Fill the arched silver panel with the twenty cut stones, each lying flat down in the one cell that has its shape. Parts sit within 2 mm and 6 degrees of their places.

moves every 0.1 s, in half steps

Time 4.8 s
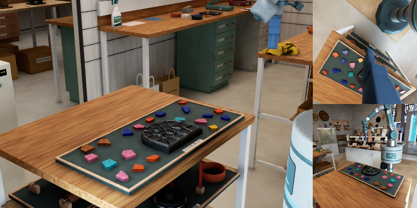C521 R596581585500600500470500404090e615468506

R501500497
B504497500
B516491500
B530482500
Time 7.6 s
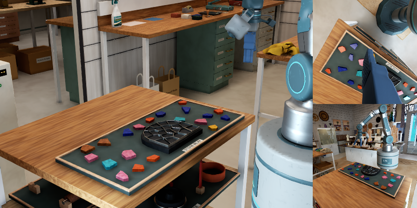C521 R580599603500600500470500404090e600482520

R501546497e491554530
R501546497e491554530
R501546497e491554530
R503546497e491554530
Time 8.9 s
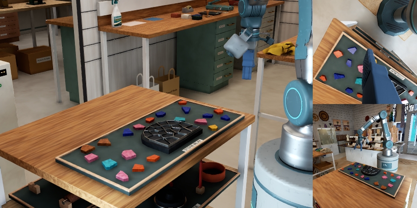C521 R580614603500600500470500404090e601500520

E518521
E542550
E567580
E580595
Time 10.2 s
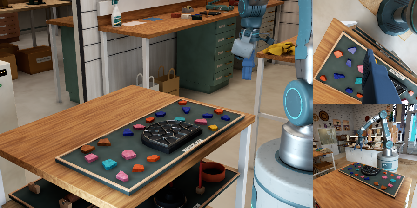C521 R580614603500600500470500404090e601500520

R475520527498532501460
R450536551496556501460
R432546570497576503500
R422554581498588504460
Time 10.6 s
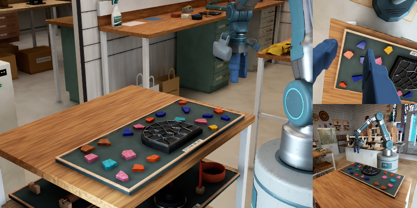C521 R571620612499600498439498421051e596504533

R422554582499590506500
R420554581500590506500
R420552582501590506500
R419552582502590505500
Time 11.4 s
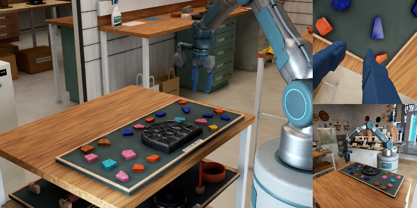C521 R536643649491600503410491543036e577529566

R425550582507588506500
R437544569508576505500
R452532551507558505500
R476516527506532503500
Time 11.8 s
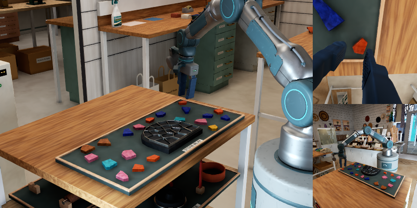C521 R524651663492599509441488580036e569544575

hold
hold
hold
hold
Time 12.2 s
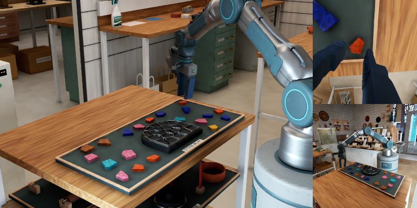C521 R523651663492599510442487580036e568545575

R502510494500498500500
R504520491500494500500
R504526491
R502522494
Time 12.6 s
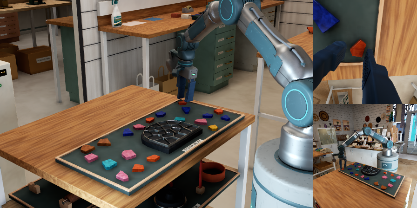C521 R524655662492599510440487579036e568546576

R501522496
R502520497
R502516497
R502510497
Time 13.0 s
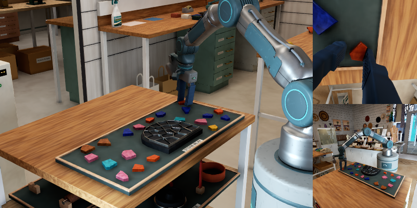C521 R524659662492599510440487579036e568548577

hold
hold
R503500495502500501480
hold
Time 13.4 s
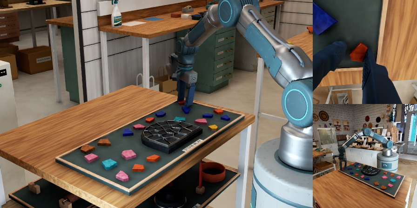C521 R524659662492599510440487579033e567548577

R502500497500500500500
hold
hold
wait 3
R502500494
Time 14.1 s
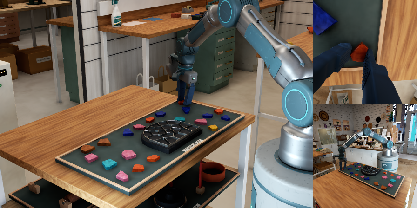C521 R524659662492599510440487579027e567549577

R503498492
R503498492
hold
hold
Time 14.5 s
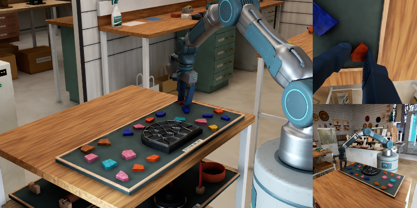C521 R524659662492599510440487579027e568548577

R502478497
R502454494
R495438477502492501500
R486446451500480500500
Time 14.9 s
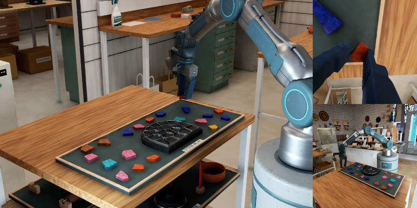C521 R523650659491599511437486577027e568543574

R472466417500464500500
R462488390500450500500
R457500373500444500500
R456500368499442501500
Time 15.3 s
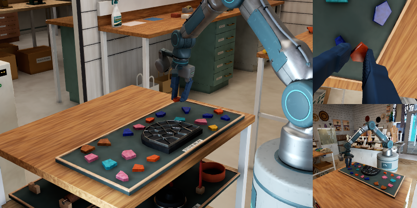C521 R516648641489599509418486555027e567531563

R455500370497442500500
R457500370498442501500
R456500371498442501500
R458500371498442501500
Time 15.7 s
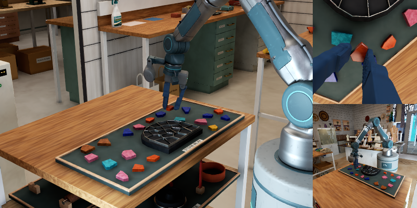C521 R506647612486599503402486512027e564523551

R456500370498444500500
R455500370498444500500
R456500371498442500500
R459502374498444502500
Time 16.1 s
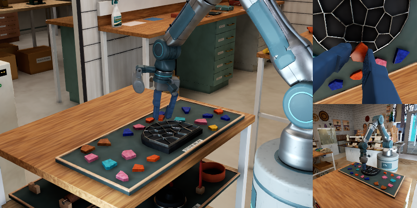C521 R497647586487599497405486473027e560518540

R464508393498452502500
R473514417498464501500
R486512454497480501500
R495506482
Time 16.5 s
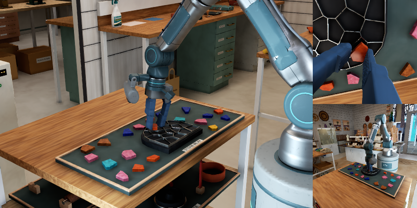C521 R492649572487599494413485453027e557517533

hold
R503502499500500500500
hold
R503504495
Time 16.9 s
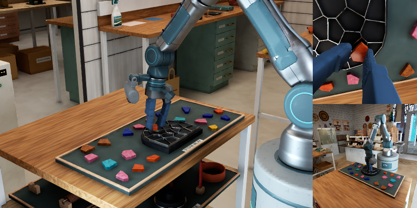C521 R492650572487599493413485453027e557517534

R504508491503502499500
R504512491
R504510493
R502508496
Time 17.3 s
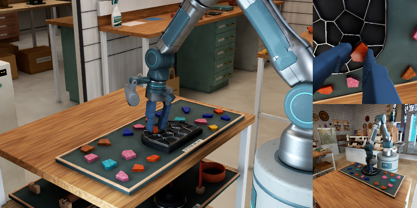C521 R492652571487599494413486453027e556518533

R502508496
hold
R502506496
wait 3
R501500498
hold
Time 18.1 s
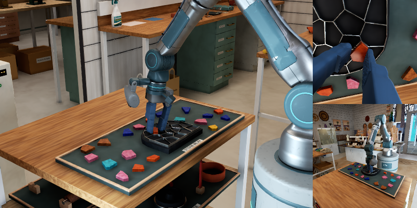C521 R492653571487599494413486453027e555518534

hold
R502502496
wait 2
R502500496502500501510
R502500496502500501506
hold
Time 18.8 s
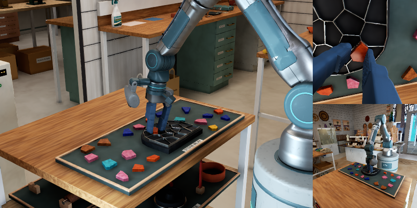C521 R492653571487599495413486453027e555518534

R502502496
hold
hold
hold
hold
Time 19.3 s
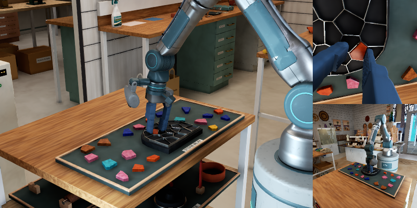C521 R492653571487599495413486453032e555518534

R500488496
R495476491499500502503
R492466476
R487470454499498502500
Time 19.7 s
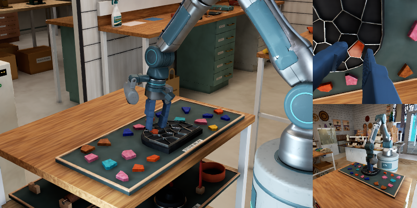C521 R492649570486599495413485453035e557516531

R472480415498496504500
R460494382497494505500
R453500365497492505500
R452500364496492504500
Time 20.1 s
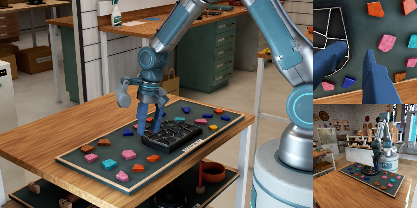C521 R484646549484598493415483450035e556513521

R451500366495494506500
R452500365494494506500
R451502364496494507500
R453504366496494507500
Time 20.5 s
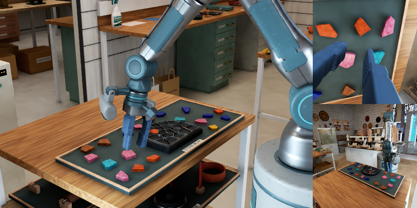C521 R474646522481598490418478447035e552513510

R461520386494494506500
R471534414
R483530453496498502500
hold
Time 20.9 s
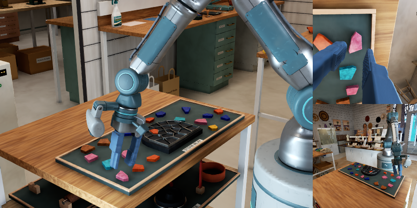C521 R468651504479597487420475445035e546516503

hold
R501500498
hold
hold
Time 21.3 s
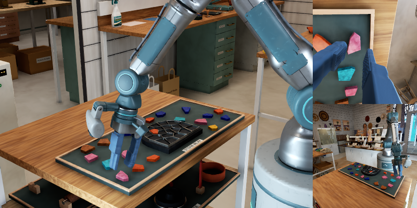C521 R468651504478597486420475445035e546516503

hold
R501502498
hold
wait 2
R502518497
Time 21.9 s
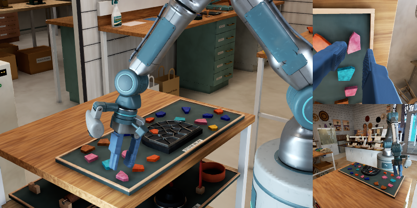C521 R467651504478597486420474445035e546517504

R505534496501502498500
R505540496
R502530497
R502518497
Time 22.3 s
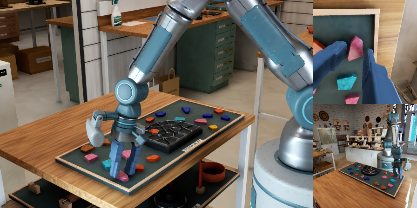C521 R468658504479597487420475446035e542520504

R504512498
hold
hold
R502504497500500500481
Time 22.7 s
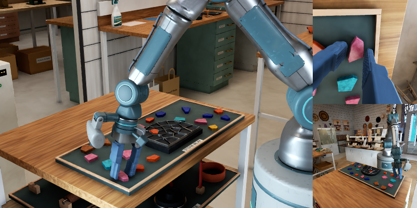C521 R468658504479597487420475446035e541520504

hold
hold
hold
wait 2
R499480497
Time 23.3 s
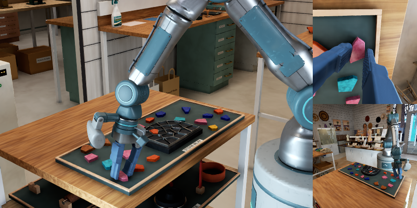C521 R468658504479597487420475446026e541520504

R501456498502496501500
R506442510502482501500
R515448525500464500500
R522468550498434499500
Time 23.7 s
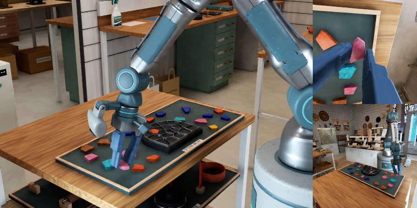C521 R469650506480597486425475439026e547516505

R531488569498410499500
R537500579499396499500
R539502583499390498500
R540502583499388498500
